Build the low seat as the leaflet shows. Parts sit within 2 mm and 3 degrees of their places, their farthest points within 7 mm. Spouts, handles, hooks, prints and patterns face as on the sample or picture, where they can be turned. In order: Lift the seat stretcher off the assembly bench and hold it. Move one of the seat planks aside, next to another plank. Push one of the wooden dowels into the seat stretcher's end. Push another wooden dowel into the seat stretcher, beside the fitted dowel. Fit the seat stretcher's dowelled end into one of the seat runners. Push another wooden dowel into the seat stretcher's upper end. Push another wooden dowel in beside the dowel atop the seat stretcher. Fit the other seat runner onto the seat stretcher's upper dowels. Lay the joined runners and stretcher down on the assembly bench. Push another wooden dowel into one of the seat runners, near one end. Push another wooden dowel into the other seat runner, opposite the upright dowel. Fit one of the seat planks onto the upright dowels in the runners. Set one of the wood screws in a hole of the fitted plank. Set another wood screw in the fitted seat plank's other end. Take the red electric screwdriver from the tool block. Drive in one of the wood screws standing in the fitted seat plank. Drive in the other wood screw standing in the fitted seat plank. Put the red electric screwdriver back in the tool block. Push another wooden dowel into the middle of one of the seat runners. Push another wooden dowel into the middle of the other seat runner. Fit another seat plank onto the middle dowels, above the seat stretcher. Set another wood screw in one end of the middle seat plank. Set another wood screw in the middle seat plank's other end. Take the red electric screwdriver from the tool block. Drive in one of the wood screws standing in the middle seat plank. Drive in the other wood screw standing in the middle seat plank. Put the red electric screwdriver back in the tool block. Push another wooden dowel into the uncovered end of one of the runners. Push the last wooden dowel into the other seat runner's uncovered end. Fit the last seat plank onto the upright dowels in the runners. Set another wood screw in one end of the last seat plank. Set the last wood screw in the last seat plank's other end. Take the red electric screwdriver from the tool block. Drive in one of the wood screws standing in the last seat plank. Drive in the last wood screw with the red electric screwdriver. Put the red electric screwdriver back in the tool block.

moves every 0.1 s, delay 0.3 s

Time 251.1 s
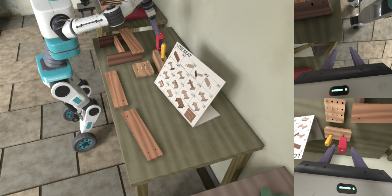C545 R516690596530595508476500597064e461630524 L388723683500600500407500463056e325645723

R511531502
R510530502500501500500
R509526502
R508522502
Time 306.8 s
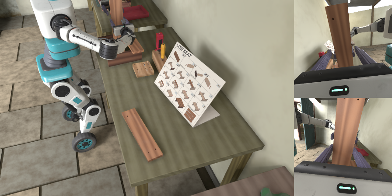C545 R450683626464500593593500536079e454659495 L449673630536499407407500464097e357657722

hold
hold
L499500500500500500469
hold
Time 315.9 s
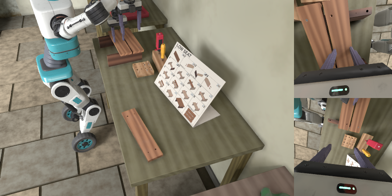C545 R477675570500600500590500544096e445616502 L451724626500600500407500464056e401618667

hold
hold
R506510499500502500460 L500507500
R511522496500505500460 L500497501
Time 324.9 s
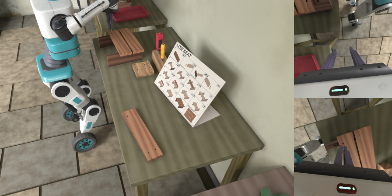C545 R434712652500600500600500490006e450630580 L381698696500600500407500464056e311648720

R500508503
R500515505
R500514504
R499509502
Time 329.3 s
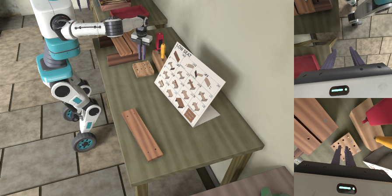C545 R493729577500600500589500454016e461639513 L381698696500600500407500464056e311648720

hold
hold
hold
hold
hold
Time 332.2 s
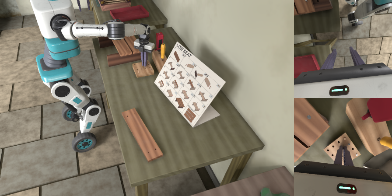C545 R497741575500600500588500452006e462644515 L381698696500600500407500464056e311648720

R477468515
R473469518
R472470518e497483506
R471473519e497482508
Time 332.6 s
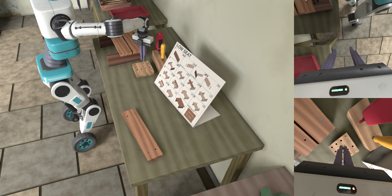C545 R494729577501600500588500452006e461639513 L381698696500600500407500464056e311648720

R470477520e498484510
R467487522e500488514
R467495523e501491516
R474500518e501494514
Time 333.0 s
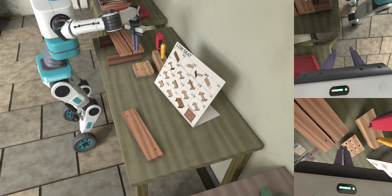C545 R483717584501600500588499452006e459631515 L381698696500600500407500464056e311648720

R483501511
R492501505
hold
hold
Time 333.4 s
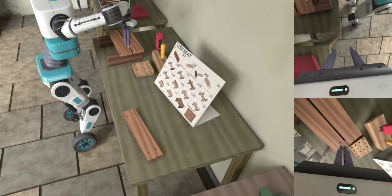C545 R468712594501600500588499452006e459627521 L380699696500600500407500464056e311648720

hold
R500500500
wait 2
R501508503
R502515506
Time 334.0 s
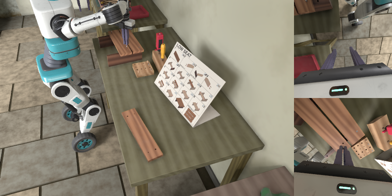C545 R466712595500600500588500452006e459626523 L381698696500600500407500464056e311648720

R502514505
R501509502
R500507500501500500500
R500506500
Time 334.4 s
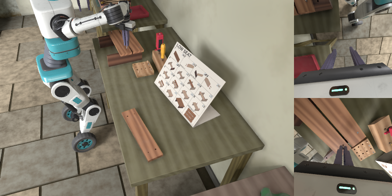C545 R467716597500600500588500452006e460628524 L381698696500600500407500464056e311648720

R500504500
hold
hold
hold
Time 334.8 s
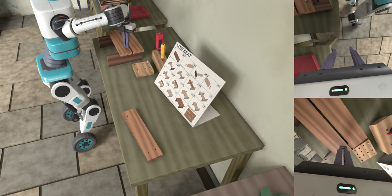C545 R467719597500600501588500452006e461629525 L381698696500600500407500464056e311648720

R500506500
R500511500500500500510
R500509500
hold
hold
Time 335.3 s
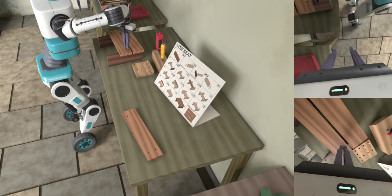C545 R467720597500600501588500452006e461630525 L380698696500600500407500464056e311648720

R500498500
R500490500
R502482500
R508480500503504496500
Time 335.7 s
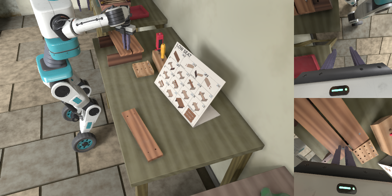C545 R467722597500600501588500452016e462631526 L380698696500600500407500464056e311648720

R515483500505508493540
R520488499507510491540
R524491499508512489540e493494483
R525492499509513488538e493495484
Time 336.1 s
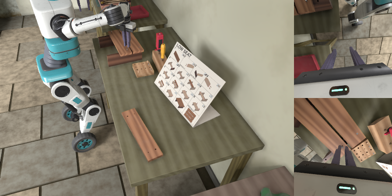C545 R468717597501600501588500452016e461629523 L380698696500600500407500464056e311648720

R525492499509512488500e494498485
R525493499509512489500e495499486
R525492498509513489500
R525491498509513489500
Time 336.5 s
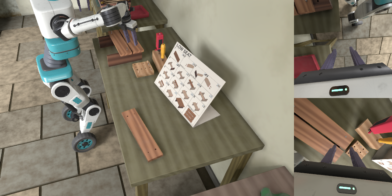C545 R478711597520597512576493435056e458626516 L380698696500600500407500464056e311648720

R525492498509512488500
R525492497509512488500
R525491497509512489500e501509494
R525491497508513489500e504514496
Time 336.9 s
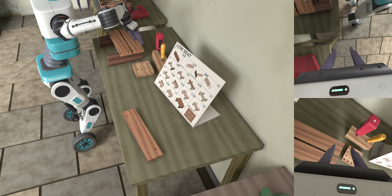C545 R488708596536591519563491423064e456627511 L381698696500600500407500464056e311648720

R525491497508513488500
R525491497509512488500
R523491497509512489500
R517493497507509492500
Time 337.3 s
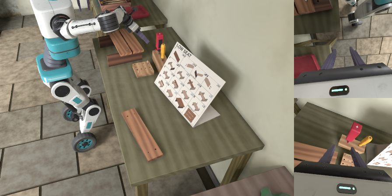C545 R500704595558579522543493410064e456630508 L380698696500600500407500464056e311648720

R511495498504506495500
R506497499501503497500
hold
hold
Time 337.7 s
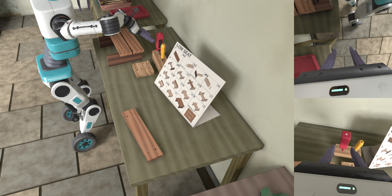C545 R509701594571567520528499404064e458634508 L380698696500600500407500464056e311648720

hold
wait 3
R505506501
R512512502
R519518504e505506508
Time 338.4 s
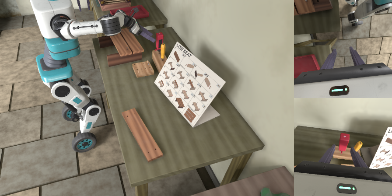C545 R511700593574564518524500403064e458634509 L381698696500600500407500464056e311648720

R523521505e506507511
R521518506e506508510
R517515504e505507508
R515513504e504506507
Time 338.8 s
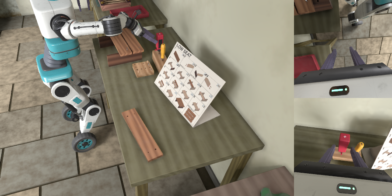C545 R516705594574564518524500403064e459636511 L381698696500600500407500464056e311648720

R514512503e503505506
R508508502
hold
hold
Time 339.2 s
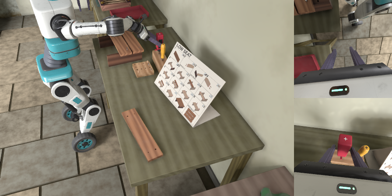C545 R524712597574564519524500403064e462639516 L381698696500600500407500464056e311648720

R500499500501500500464
hold
hold
hold
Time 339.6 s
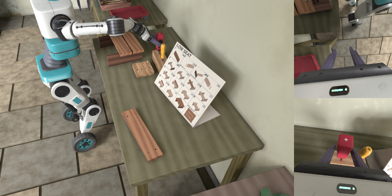C545 R526714597574564518524500403064e462640517 L380698696500600500407500464056e311648720

hold
hold
hold
hold
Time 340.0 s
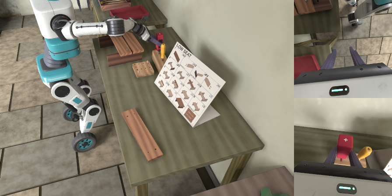C545 R527713597574564519524501403041e462640517 L381698696500600500407500464056e311648720

R500495500 L511503496497500499460
R500488500 L524506491494500498460
R501478500 L536509487491500497460
R500472500 L545511483489499495500
R500470500 L549511481488499494460
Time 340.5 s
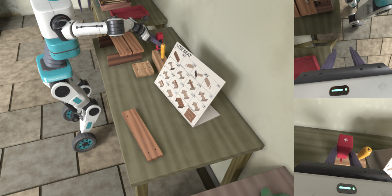C545 R526713597574564519524500403042e462640517 L382699695501600498407500464056e312647720

R500471500e495486497 L550511481487500494500
R499472500e495485498 L551511481487500494500
R496474503500499500500 L551511482487500493500
R484478511500496500500 L551511481487500493500
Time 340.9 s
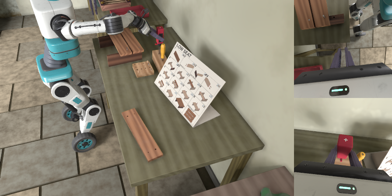C545 R527701597574564519524501403042e460636514 L403704687507598480407499464016e325639722

R471483520500493500500 L550511481487499494500
R463486527500491499500e498489506 L550510482488499494500
R459489529500490499500e498488509 L551510482488499493500
R457489530500489500500e498488511 L551510481487500493500
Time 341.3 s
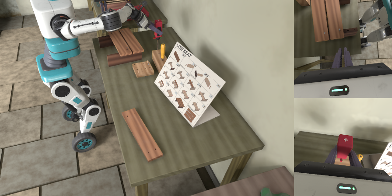C545 R522691600573564522528501404042e458631513 L426709679514591462407499464010e341637722

R458489530500490501500 L550510482487500494500
R458490529500490500500 L550509482487499494500
R457491529500489500500 L547510483488499494500
R457493530500489500500e499489519 L532511487492499496500
